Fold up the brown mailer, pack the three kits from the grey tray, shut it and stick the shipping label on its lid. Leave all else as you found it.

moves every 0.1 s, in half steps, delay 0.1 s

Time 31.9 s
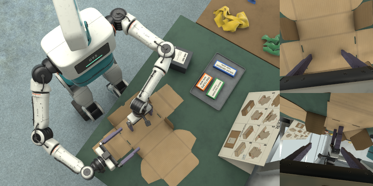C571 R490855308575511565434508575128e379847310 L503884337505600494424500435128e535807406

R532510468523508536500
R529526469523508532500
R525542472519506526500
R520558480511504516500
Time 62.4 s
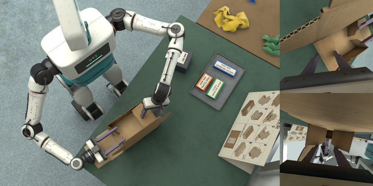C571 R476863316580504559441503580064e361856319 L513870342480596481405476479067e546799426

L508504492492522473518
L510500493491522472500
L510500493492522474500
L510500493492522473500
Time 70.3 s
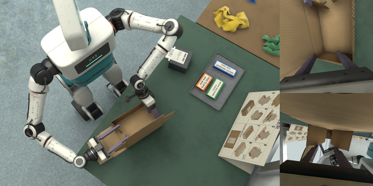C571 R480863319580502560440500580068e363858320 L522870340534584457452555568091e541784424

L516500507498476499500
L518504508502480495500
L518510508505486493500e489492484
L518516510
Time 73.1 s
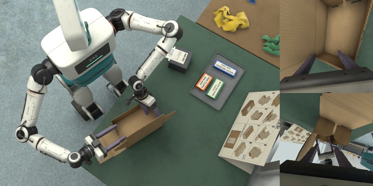C571 R476856317576532556436523573070e358844313 L519869338535584458437554555092e539784421

R459498473450482509460 L491528496500500500480
R456502472451480511464 L495530496
R452504470455478513500 L498530495
R453508468455476513500 L502530496
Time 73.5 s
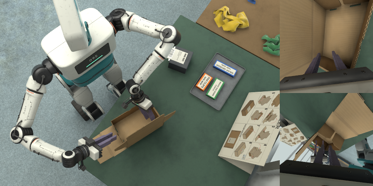C571 R467855311566558548425542551009e357836310 L517874336535584458437554555050e538787416

R453512468457474514500 L503526497
R453514468459472515500e505468489 L501524498
R453516468460470517500e508476491 L500524500
R453520468462468518500e510480491 L500528500
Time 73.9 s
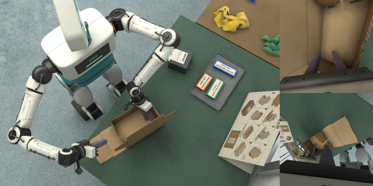C571 R456857304550578537414546520000e357829307 L517880335535584458437554555049e538790415

R456526470463466519500e510486493 L500530500
R458530471465466520500
R462532472468466523500
R465534471470464524500
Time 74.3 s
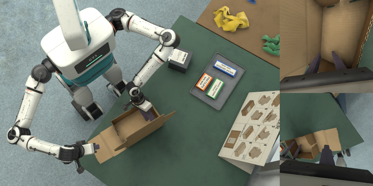C571 R446862298531592523407535485000e359826306 L517880336535584458437555555048e538791414

R467538475472462525500
R470544478474464526500
R474554480479470523500
R476564481486478518500
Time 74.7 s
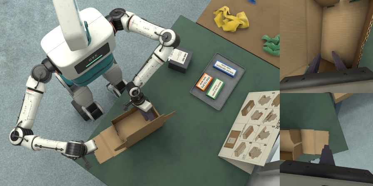C571 R438870293509599507412511454000e363826305 L517880336535584458437554555048e538791414

R482568486492488509500
R491564492
R498540495
hold
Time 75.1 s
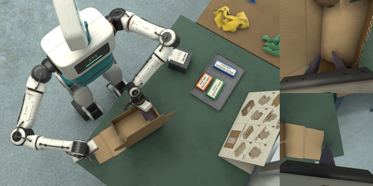C571 R434885290500600500417500445000e362830306 L517880336535584458437554555048e538791414

hold
R501502498
R504502500
R514504508
R521504516502502501500
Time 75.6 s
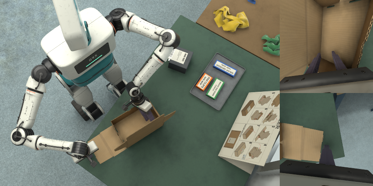C571 R434885290500600500416500445000e362830306 L517880336535584458437554555048e538791414

R517504512
R508500501
R508484501505500493500
R510466502509500484500
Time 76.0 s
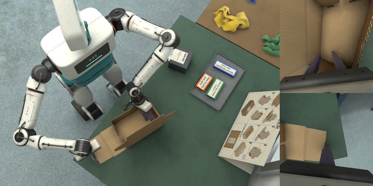C571 R436885292500600500416500446000e363830306 L517880336535584458437554555048e538791414

R516458507515498476500
R523458512520498469500
R531460518523500468500
R539460521521500468500
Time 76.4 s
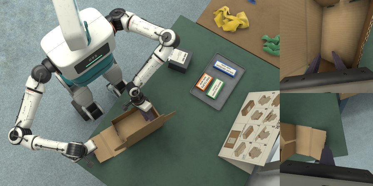C571 R438876293515598509417517447000e358828307 L517880336535584458437554555048e538791414

R543468526521498468500
R543482526519500471500
R540508524518500475500
R537534521516500479500e484514511
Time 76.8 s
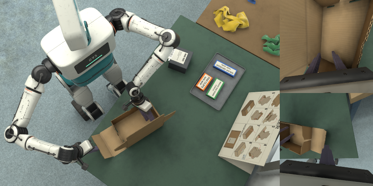C571 R445868298536590523424543451000e354828308 L517880336535584458437554555048e538791414

R529562515513500486500
R518564508507500490500
R513558506503500493500
R509544504
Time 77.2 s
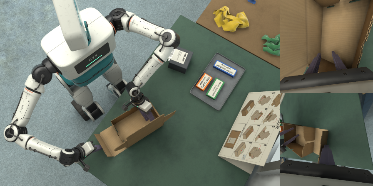C571 R450878301546583530430555455000e351832311 L517880336535584458437554555048e538791414

R511516505
R516486509
R516460507
R519446511500500500540
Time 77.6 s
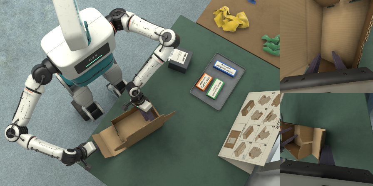C571 R453880303548583530431556455000e352833311 L517880336535584458437554555048e538791414

R529448515500500500540
R533458519502500501540
R537468521503498499540
R537480521500498500537
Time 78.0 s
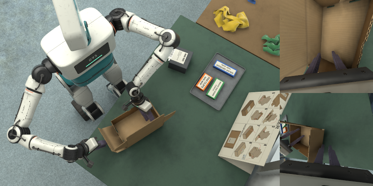C571 R457870305548583530430556455029e356832309 L517880336535584458437554555048e538791414

R535484520500500500500
R537488521
R542492523498500504500
R545492526494500508500
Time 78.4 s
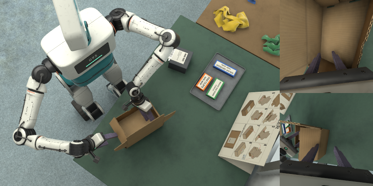C571 R466866311547583530430556455066e366833306 L517880336535584458437554555048e538791414

R545494526494500508500
R543500526496500509500
R541508522496500509500
R534514517495500507500
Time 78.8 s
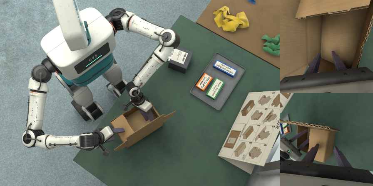C571 R474865316542587527427550453066e376833304 L517880336535584458437554555048e538791414

R520512509
hold
hold
R500510496489486504500
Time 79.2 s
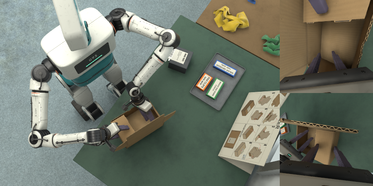C571 R478866319540588525426547452066e381833304 L517880336535584458437554555048e538791414

R501516494479474508500
R501518494474468508500
R500518491474468508500
R500518491476466509500e528482497
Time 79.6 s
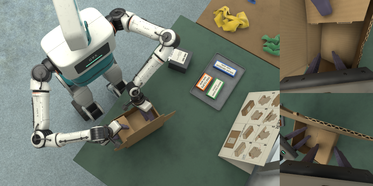C571 R478868318533592519434537435066e386831304 L517880336535584458437554555048e538791414

R501516492475466511519
R503516488469470506500
R503516484463472504500
R503516484461472505500
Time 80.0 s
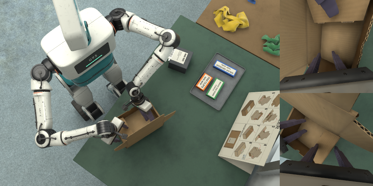C571 R478871317524597506450518415081e391828303 L517880336535584458437554555048e538791414

R505514483458474506500
R503514484463478505500
R499514487466484507500
R500512489467486510500
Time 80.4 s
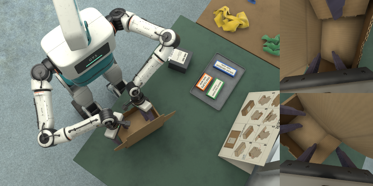C571 R478874313521595479469486406085e396826303 L517880336535584458437554555048e538791414

R500512489467486510500
R494512484468486508500
R487512479471488507500
R482508477481490505500
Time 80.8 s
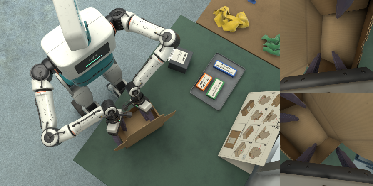C571 R478875312519590460479464409086e399825304 L517880336535584458437554555048e538791414

R480506476488492503500
R479504478490492502500
R482502481492494503500
R489500486494496504500
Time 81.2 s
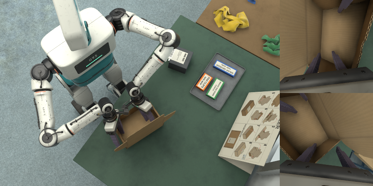C571 R475876309522585452487454412086e396825303 L516880335535584458437554555048e538791414

R494496493493496506500
R502488501495494507500
R504478506497492507500
R503472508496490509500
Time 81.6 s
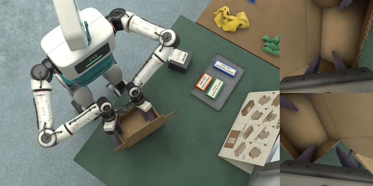C571 R474874309523583450491450414086e396823303 L516880335535584458437554555048e538791414

R503472508497486512500e514470497
R506480507495480515500
R509490504493476521500
R509498504491474525500
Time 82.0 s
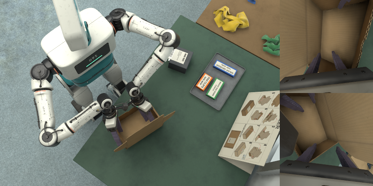C571 R475869311522583449504447415086e399819303 L516880335535584458437554555048e538791414

R508504501491474525500
R501508498495484517500
R494514493496496509500
R491520492
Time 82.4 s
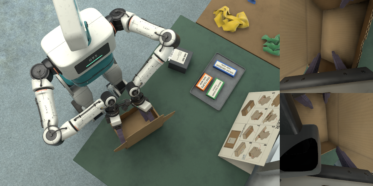C571 R477869312519583447525444421085e404817304 L516880335534584457436554555048e538791414

R490526493500500504500
R489528495
R486536496
R486544498
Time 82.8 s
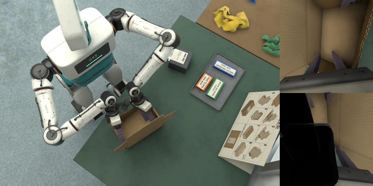C571 R477870312520582446526442423086e404818304 L516880335534583457436554555048e538791414

R485550500
R489550504
R492548508
R492546508515504511506
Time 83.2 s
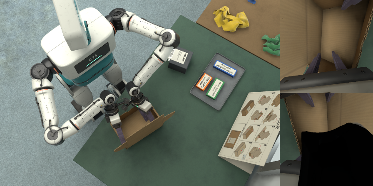C571 R477871312521578442525438426089e404819304 L516880335535583457437555555048e538791414

hold
hold
R492546509519500511500
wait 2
R492538503519500511510
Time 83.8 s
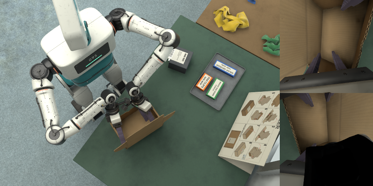C571 R477871312520577440524437426088e406819304 L516880335535583457437555555048e538791414

R495528498519498511503
R493520495
R493514490
R489512484
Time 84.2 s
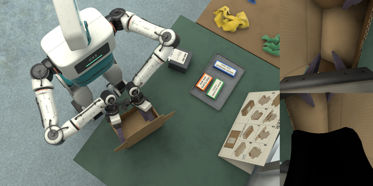C571 R477871312520581444527441424092e404818304 L516880335535583457437555555048e538791414

R483512479
R480514480
R480516480
R479516482
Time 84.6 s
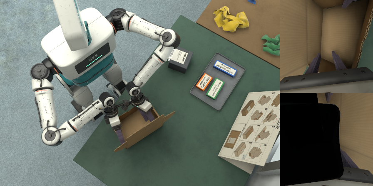C571 R476871311521582446527442423092e401818303 L516880335534583457436554555048e538791414

R480520485
R480528487
R478536490
R477544492
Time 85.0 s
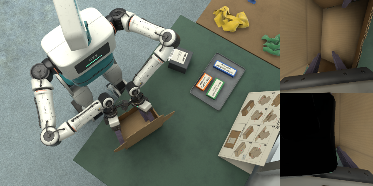C571 R476871311522582447525443422092e400818303 L516880335534584457436554555048e538791414

R476550494
R475548493
R475546493
hold
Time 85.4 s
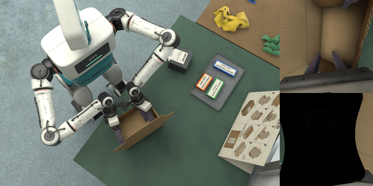C571 R476872311523580445525440424093e400819303 L516880335534583457436554555048e538791414

hold
R479538493510504513504 L503496503503500499540
R482532492510502511500 L500464504503500499540e496470509
R484524491512502507500 L504444506501500498540
R490518493513502506500 L509444504501500498540
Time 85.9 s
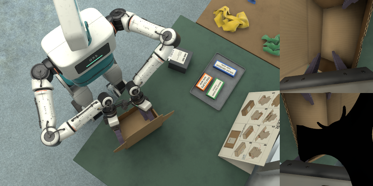C571 R476872311523580445526440424093e399819303 L516877336534584458436554555050e538789415

R497510497511500505500 L523472512501500498540
R503502497510500502500 L533494519500500500523
R505496498509500500500 L538504523
R506492496508498497494 L531506520
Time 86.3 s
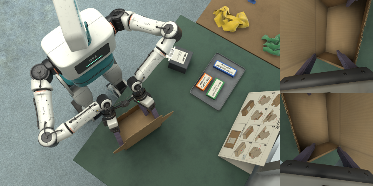C571 R475871310523582448526443422097e397819302 L520869338535584458437554555090e540785422

R505492485 L521504498
R498498464 L511504474
R494504443 L508504451e480500461
R494504430e471490496 L507506440
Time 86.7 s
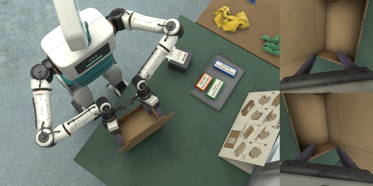C571 R477870307526583452525446420093e394818302 L524869338534584457436554555092e541786424

R492502438e473488497 L506506446
R494500454 L506504461
R502496477 L502500477
R506490496 L495490487
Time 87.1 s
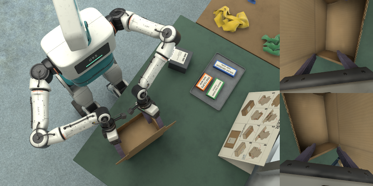C571 R477870295526584452526446420092e389816301 L524869326533584457436554555092e537786415

R508468506 L491468492
R507448505 L492448494
R505440504 L495442498
R505440504503504499500 L495442498499496502500
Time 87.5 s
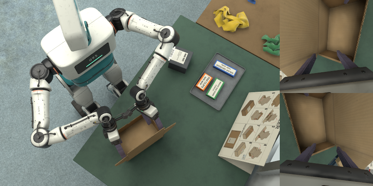C571 R478863295525584451526446420091e391813301 L523863324535584458437554555092e535783414

R501438507511520490500 L495442502494478513500
R493436510520538480500 L495442511490460524500
R484440521525548478500 L494446524488450527500e497478521
R478446534525550478460e495466502 L491452535489448530500e500476526
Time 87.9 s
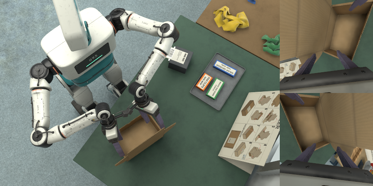C571 R478849296525586455509451413091e393809301 L521850325533585460424550542092e535779417

R471454546525548478460e482446501 L485456550490448528500e505478533
R463458556525548478460e474444504 L482460562490448528460e508476541
R452468569526550481500e473448506 L478468575491448526460
R447474577527550483469e470446509 L476472585491448525460
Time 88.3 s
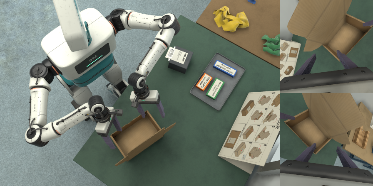C571 R470837308524590463464473411070e388796302 L518839338529589465405530498092e536772428

R442480584523548486500e472452509 L473478595491448525500
R442488588523544488500e479466508 L471484601494450524471
R442494588522540490500 L470488603496454520500
R445498581519536491500 L470492603496458518500
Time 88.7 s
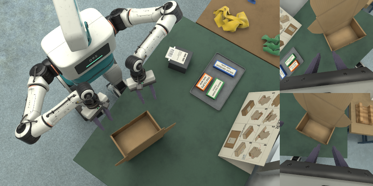C571 R459833324523592469436491424051e384789303 L513834356526591469408514465052e539769438

R465500550511522496500 L469496605496460518500
R488500517504508500500 L473500597497464516500
R499502502 L484502561500478509500
hold
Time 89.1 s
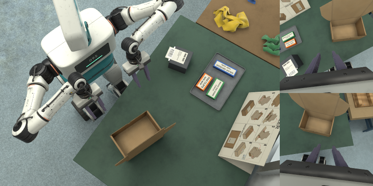C571 R452833335522594473423500436050e382787304 L506833380523593472423500436050e541769455

hold
hold
hold
L500500500
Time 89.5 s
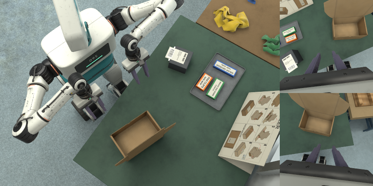C571 R452833335522594474423500436050e382787304 L506833381522594474424500436050e541769455

R501498503 L499498502
R500498504
hold
hold
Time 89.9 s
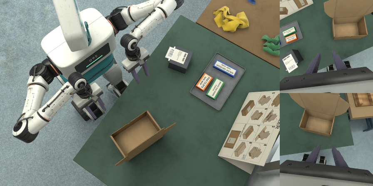C571 R452833336522594474423500436050e383787304 L505833381522594474423500436050e541769455

hold
B500500496
B500500483
B500500467
R498500499 L496500498 B500500458
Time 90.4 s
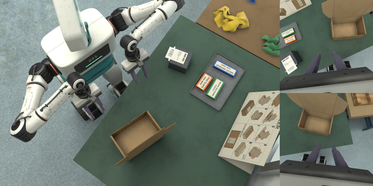C571 R449833335521594473421500438050e380787305 L504833378521594473421500438050e541769452

B500500463
B500500478
L502500501
R502500501 L504500502
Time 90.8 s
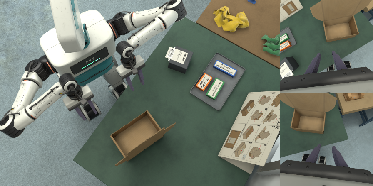C571 R440833333519594471416500446050e368787310 L499833371519594471416500446050e543768439

hold
L500500500
hold
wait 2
R500506500 L500506500
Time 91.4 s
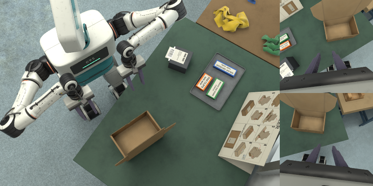C571 R440833333519594471416500446050e368787310 L499833371519594471416500446050e543769440

R500520500e500518500 L500520500e500518500
R500536500e500536500 L500536500e500536500
R500546500e500546500 L500546500e500544500
R500548500e500546500 L500548500e501544498
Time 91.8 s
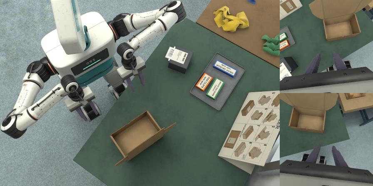C571 R440839333519594471416500446050e368791310 L499839371519594471416500446050e543773439

R500546500e500544500 L500546500e501544498
R500536500e499538502 L500536500e499540502
R500520500e499526502 L500518500e498528504
L500504500
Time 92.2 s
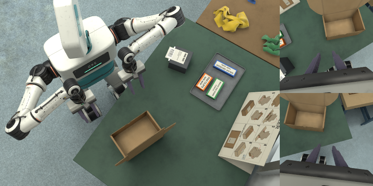C571 R440848333519594471416500446050e368800310 L499848371519594471416500446050e543782439

hold
R500500500
hold
hold
R508494477503486499500 L532502512502496501500
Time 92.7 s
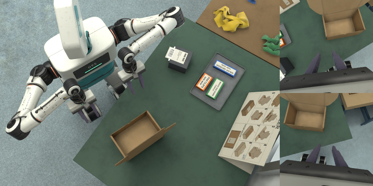C571 R440848333519594471416500446050e368801310 L499848371519594471416500446050e543783440

R519486441507462494500 L586506529501492503500
R525480417508448492500 L618508541503490503500
R526478411507444490484 L624510546503488503512
R527478409504444486500 L625510544503486503500e513566591
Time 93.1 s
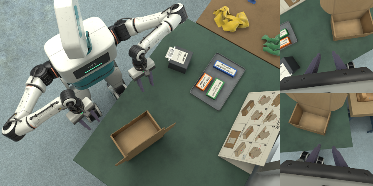C571 R444845322527594481431505428050e360808309 L515849376518595473419499442050e549793453

R527478409502444486500 L625508544504486502500e504558580
R528478412498444484500 L625508544504488502500e499554567
R528478412497446481500 L628508543504488502500
R533476414496446479500 L628508543504488502500
